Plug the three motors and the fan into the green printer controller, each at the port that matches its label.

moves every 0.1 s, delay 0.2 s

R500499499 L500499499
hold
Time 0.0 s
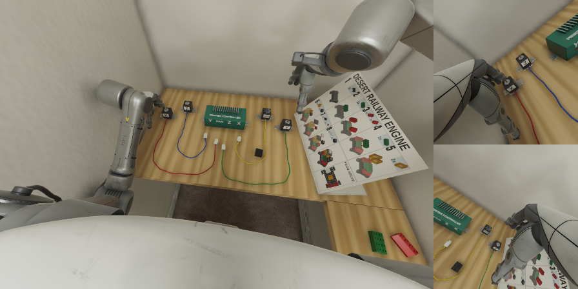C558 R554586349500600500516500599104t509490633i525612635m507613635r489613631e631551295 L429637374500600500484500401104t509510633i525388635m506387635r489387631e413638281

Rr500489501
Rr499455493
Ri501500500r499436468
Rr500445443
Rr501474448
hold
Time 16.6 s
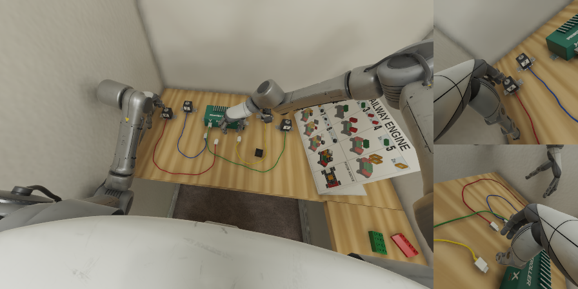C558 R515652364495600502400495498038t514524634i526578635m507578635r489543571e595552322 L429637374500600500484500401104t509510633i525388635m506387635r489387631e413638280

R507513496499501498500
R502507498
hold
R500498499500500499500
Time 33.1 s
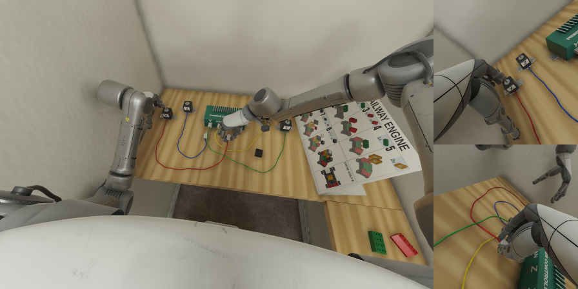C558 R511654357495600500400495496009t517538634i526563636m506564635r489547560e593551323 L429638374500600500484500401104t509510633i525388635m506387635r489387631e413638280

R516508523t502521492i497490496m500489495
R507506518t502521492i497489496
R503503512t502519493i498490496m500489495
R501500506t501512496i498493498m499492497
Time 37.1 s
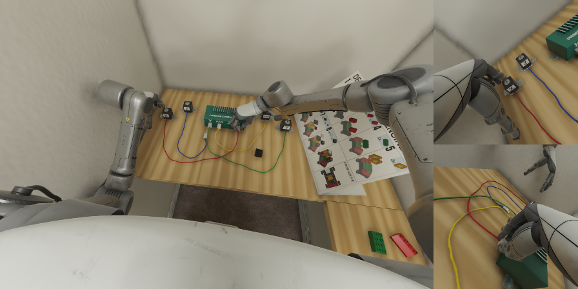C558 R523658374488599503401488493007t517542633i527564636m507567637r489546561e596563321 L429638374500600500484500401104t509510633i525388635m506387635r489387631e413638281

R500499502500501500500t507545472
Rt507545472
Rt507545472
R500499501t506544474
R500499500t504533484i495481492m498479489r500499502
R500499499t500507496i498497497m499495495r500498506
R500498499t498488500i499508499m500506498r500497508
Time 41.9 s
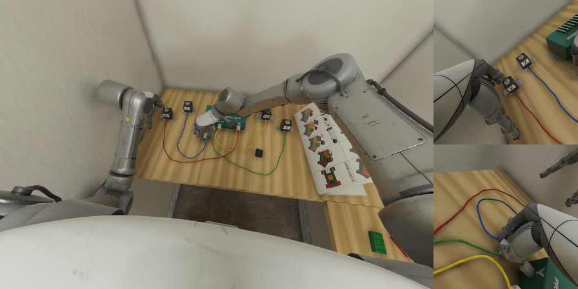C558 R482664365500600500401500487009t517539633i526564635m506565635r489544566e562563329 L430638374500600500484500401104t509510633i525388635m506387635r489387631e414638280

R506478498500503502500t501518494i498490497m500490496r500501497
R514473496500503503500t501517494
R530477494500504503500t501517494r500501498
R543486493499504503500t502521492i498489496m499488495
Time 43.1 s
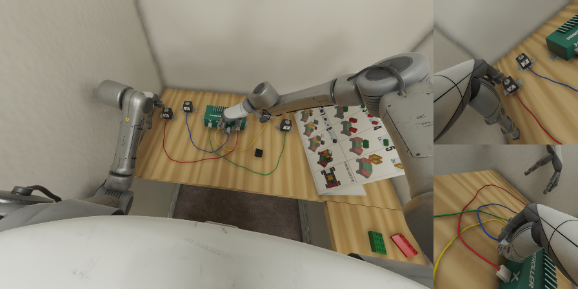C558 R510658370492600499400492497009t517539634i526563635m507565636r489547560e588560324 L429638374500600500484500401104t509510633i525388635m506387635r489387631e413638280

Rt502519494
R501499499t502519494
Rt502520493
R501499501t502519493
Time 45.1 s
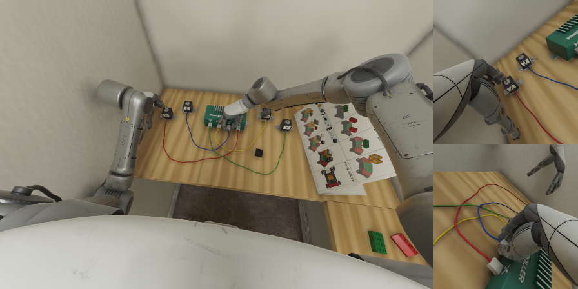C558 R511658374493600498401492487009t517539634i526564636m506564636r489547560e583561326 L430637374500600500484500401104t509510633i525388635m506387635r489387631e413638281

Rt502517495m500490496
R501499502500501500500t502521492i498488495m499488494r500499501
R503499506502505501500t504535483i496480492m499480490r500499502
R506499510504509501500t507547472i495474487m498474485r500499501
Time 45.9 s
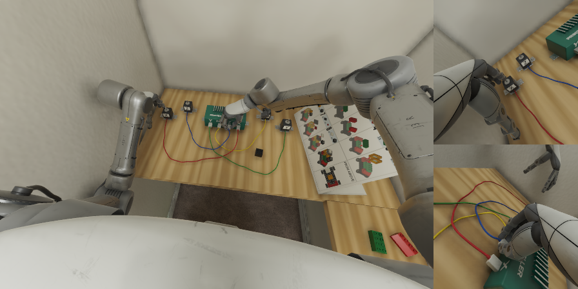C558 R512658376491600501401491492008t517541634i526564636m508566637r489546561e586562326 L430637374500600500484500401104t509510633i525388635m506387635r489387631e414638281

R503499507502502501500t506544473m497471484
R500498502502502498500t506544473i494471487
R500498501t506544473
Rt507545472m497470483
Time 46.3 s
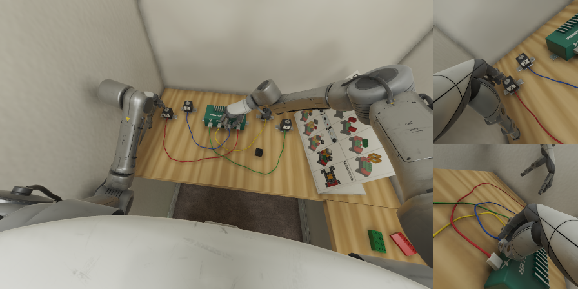C558 R512658377486599502401487493007t517542633i527565636m508567637r489547560e588564325 L430637375500600500484500401104t509510633i525388635m506387635r489387631e414638282

R501499502t507545472
Rt507545472
Rt506544474i495472487m499472484
R501499501t503531484i497482492m500481489r500499502
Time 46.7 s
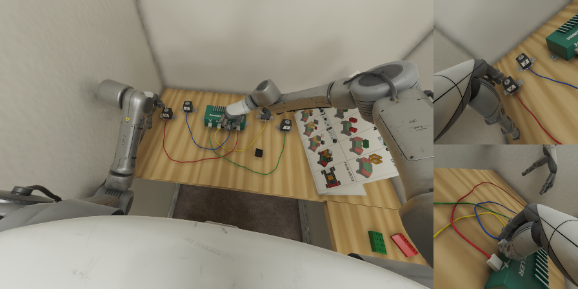C558 R511658375487599502401488493007t517542633i526564636m506566637r489547560e588564324 L430637374500600500484500401104t509510633i525388635m506387635r489387631e413638281

R501499499t499501498i499502498m501501497r500497507
R501498499t496479501i500516499m500515498r500498507
R501496498t496475501i500519500m499517499r500497508
R500488497t496475501i500520500m499517500r500499506
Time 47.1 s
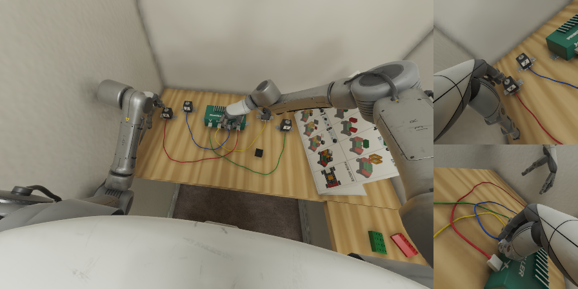C558 R511658375488599503401488493009t517541633i526565636m508567636r489546562e588563324 L430637374500600500484500401104t509510633i525388635m506387635r489387631e413638281

R500480495t498488500i500508500m500506500
R501471494t499491500i500501500
R501464493t500498500i500497500m500498500
R501461494t500502500
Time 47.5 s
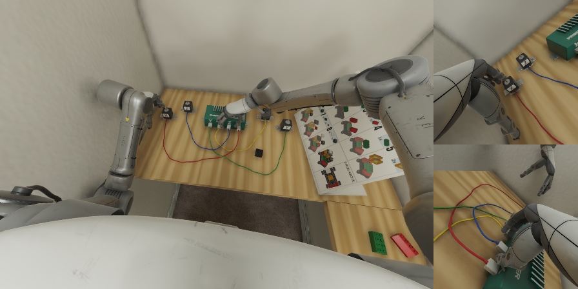C558 R511652374488599503401488494052t513516634i526586635m506585635r489543571e591557324 L430637374500600500484500401104t509510633i525388635m506387635r489387631e414638280

R500461495
R500466496t500503500
R500473497
R500480498
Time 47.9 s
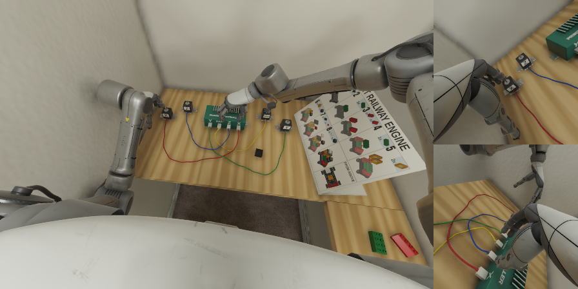C558 R511636372488599504401488494049t513517634i526583635m506583635r489543572e594544323 L429637374500600500484500401104t509510633i525388635m506387635r489387631e413638280

R501486498
R501493499
R501497499
hold
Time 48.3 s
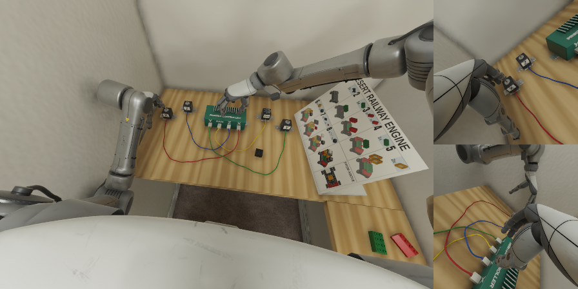C558 R511629372488599503401488494048t513518634i526583635m506583635r489543572e595539322 L429637374500600500484500401104t509510633i525388635m506387635r489387631e413638280

hold
hold
hold
hold
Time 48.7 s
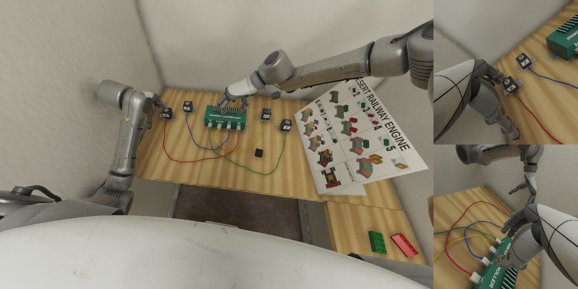C558 R511629372488599503401488494048t513518634i526583635m506583635r489543572e595539322 L429637374500600500484500401104t509510633i525388635m506387635r489387631e413638280

hold
hold
hold
hold
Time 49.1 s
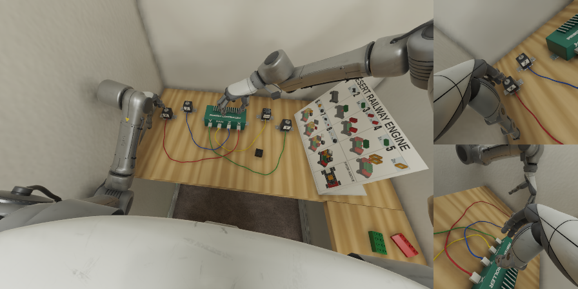C558 R511629372488599503401488494048t513518634i526583635m506583635r489543572e595539322 L429637374500600500484500401104t509510633i525388635m506387635r489387631e413638280

done
